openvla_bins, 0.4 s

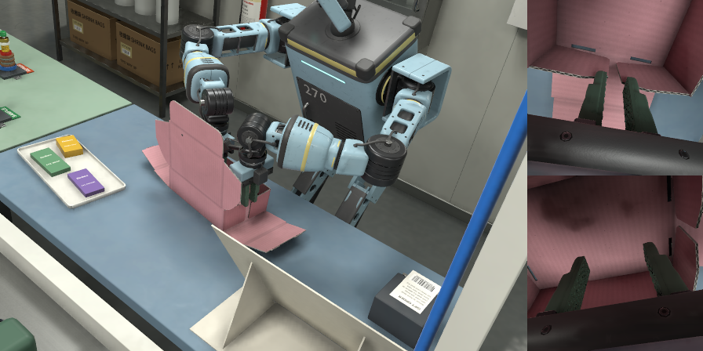R -143 -18 1517, -12 82 55, -69 -47 55, 59. L -38 62 1427, -8 80 59, 73 -36 58, 20. Base. Camera 933, 12 -82 -56

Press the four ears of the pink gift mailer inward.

91 77 144 123 131 123 68 128 128 128 128 128 128 49 128 128 128
